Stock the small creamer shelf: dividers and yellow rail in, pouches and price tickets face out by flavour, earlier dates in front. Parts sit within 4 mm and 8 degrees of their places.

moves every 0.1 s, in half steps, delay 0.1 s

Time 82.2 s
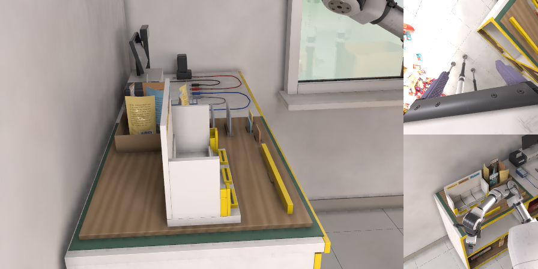C523 R615546424492600498418495557110e581518502

hold
R489506514498506501500
R472514535496516502491
R453522559495526503500
R438528575494534505482
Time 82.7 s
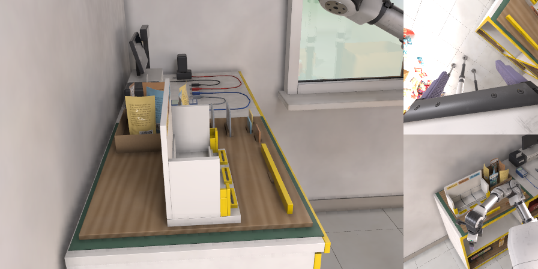C523 R610549431491600496424495565101e580520511

R430530583494540507500e502530609
R429530586494544507492e510532608
R428528586494546507500e518530606
R428528586493548510492e532520607
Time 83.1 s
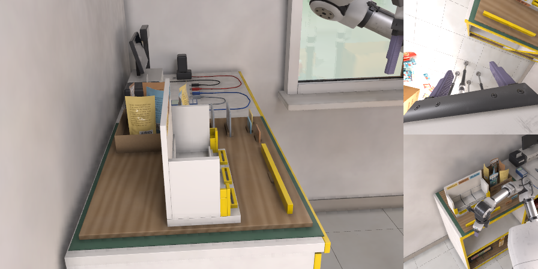C523 R597555446486599495444496583084e581524528

R428528586496548511500e544508603
R429530588496550511493e547510593
R429528588497550512500e546514580
R429528588497552512493e544518572
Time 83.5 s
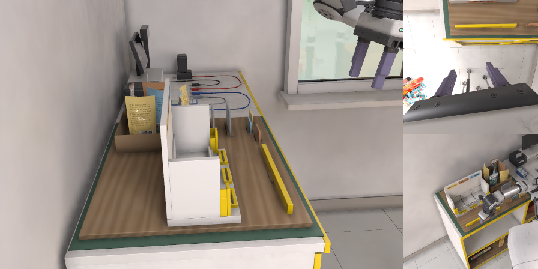C523 R581561464477597498477497597069e589528550

R429528588499552512500
R429528588501552513493
R429530590501554513500
R429530590502554514493
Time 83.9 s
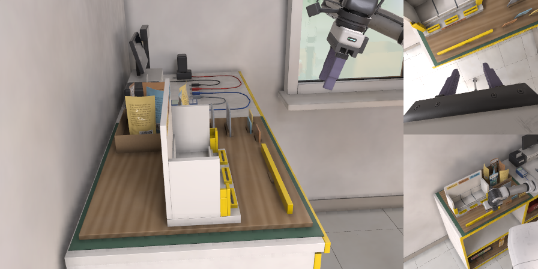C523 R566567482470595507515497599055e598531564

R430528592504554514500e530506530
R432528591506552513493e521508521
R432530591505552511500
R432532591507552510492
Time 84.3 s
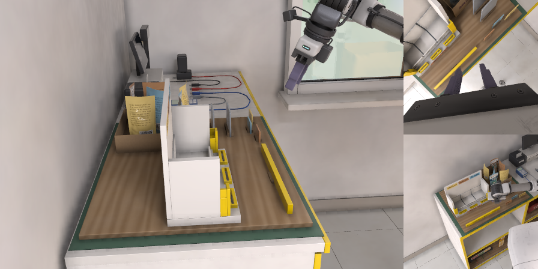C523 R550574504468592524556498583041e606533572

R434530590510552511500
R434532590510550511497
R436532589509550509500
R436534589510548507500
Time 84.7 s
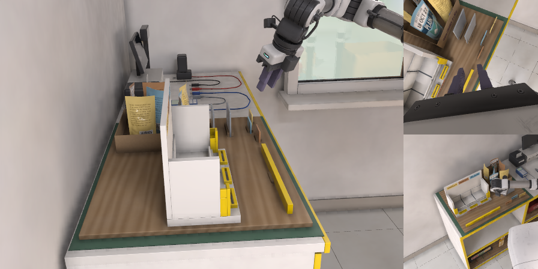C523 R537580520472588538579499561030e606533572

R437536587510546507500
R438540586510544507500e476504480
R442544584511544506500e473498475
R446546583511542504500e468510473
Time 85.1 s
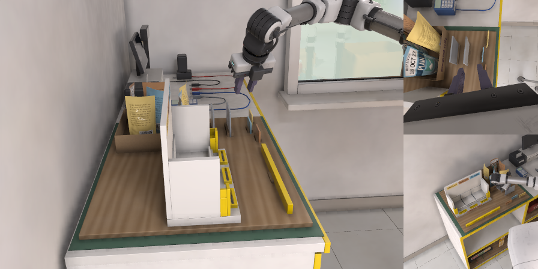C523 R524588539484584551595499531030e602535570

R456548567508534503500
R469546547506526504500
R483532525505514502500
R493514510
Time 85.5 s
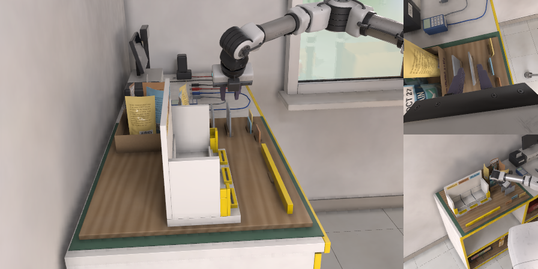C523 R516597552496581558600500508030e596539565

R498504501500500500500
R499500498
hold
R500512500
R501534502500500500497
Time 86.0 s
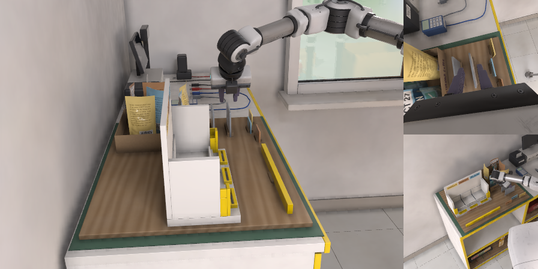C523 R516598552496581559600500507030e596540565

R500548504
R500548504
R500542504
R499540503500500500497
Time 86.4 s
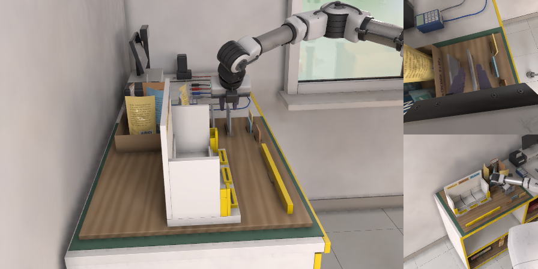C523 R516607553496581559600500507027e595544565

R501530502
hold
hold
R500498500500500500476
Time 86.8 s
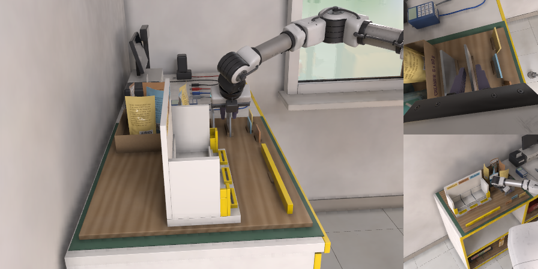C523 R516613554496581559600500507024e594547566

hold
hold
hold
hold
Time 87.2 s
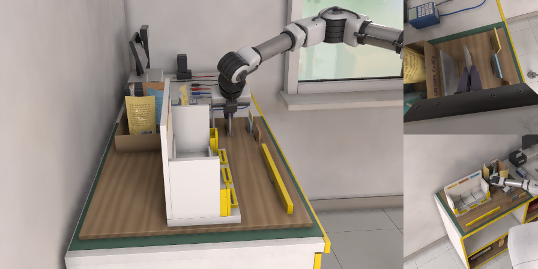C523 R516612554496581559600500507004e594547566

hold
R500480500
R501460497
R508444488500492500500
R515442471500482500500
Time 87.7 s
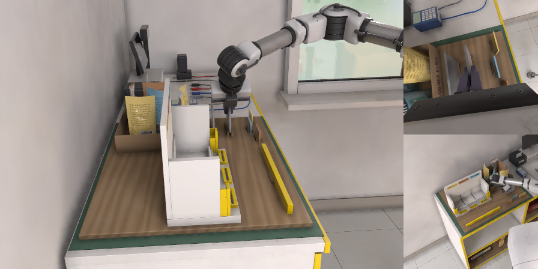C523 R517606553495581558600500509004e596544566

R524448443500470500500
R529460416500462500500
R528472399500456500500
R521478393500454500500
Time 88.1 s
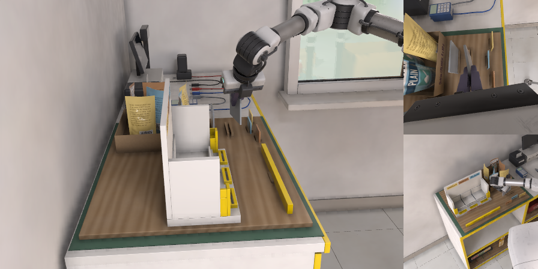C523 R521597540482581556595500530004e599538567

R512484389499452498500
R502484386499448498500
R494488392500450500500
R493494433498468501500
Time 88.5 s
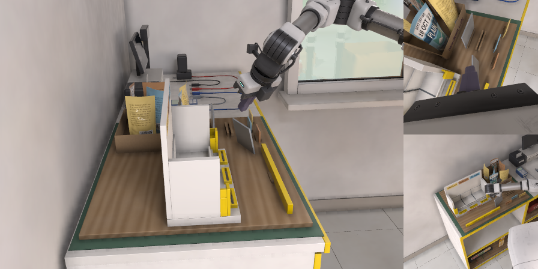C523 R524593514462581545576500565000e596533562

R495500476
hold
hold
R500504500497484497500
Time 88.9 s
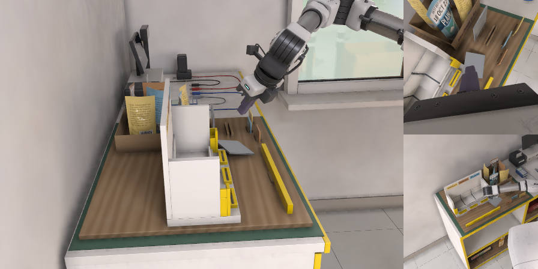C523 R523593511459581542573500569000e595533562

R500506500494468492510
R501510502490454487500
R502510499488444484519
R502512499490440483500
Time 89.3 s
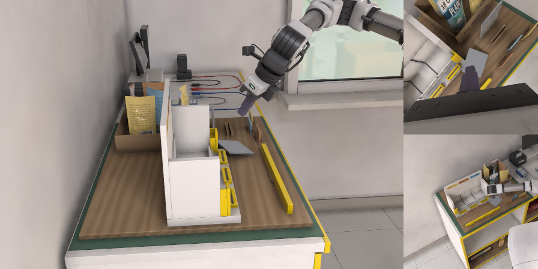C523 R523595511456586528553500585004e600535567

R504510498492440482516
R504510500495440480500
R504510500497440479508
R505510502498440481500
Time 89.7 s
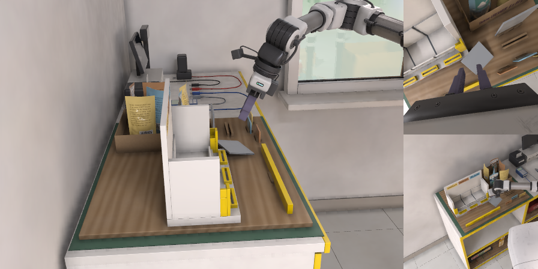C523 R524597511463593503507500600035e607541576

R508510503500440480507
R508508503502438481500
R508508503504438480506
R507508506509440481500
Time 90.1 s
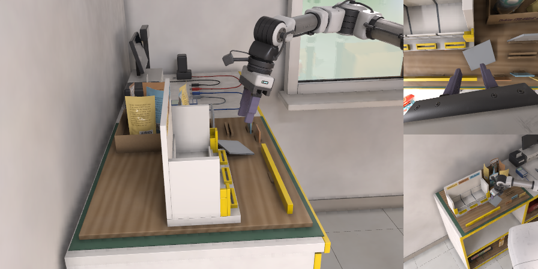C523 R525598511475596492470500595048e608545577

R507508506509440482507
R508508507512440483500
R508508507513440485506
R506506508514440487500
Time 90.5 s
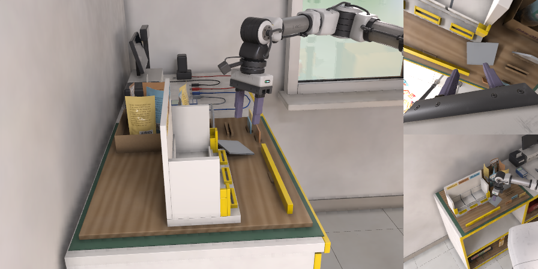C523 R527600513493599493428500570061e603546573

R504506509516440486506
R503506512517440490500
R503506512518440492506
R504504514519440493500
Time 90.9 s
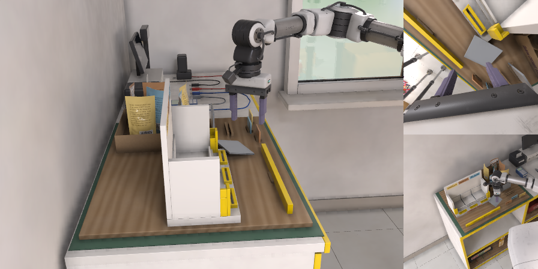C523 R528601515501600502408500538073e599545570

R501504513520440495506
R501506511519440498500
R500506509520440500506
R498504510519440502500
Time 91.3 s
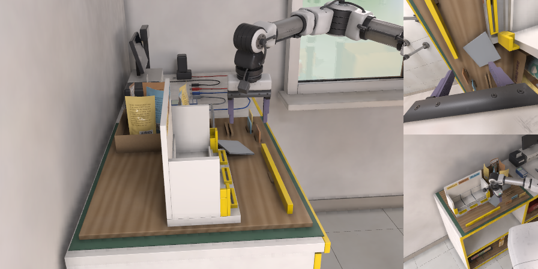C523 R528603517499599516400500496085e597543567

R496504511520440504507e507494506
R496506511518440505500
R495506509517442508506
R495504509516442510500
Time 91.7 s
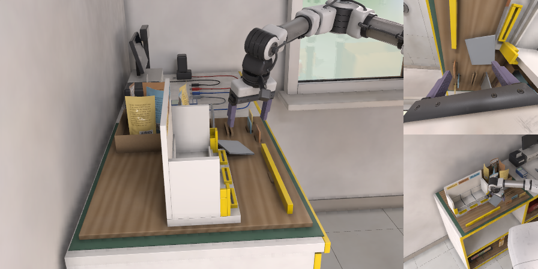C523 R527604519486595527411500454098e598541568

R495504509517440512508
R494506507515440513500
R494506505511440515503
R495506503509440515500
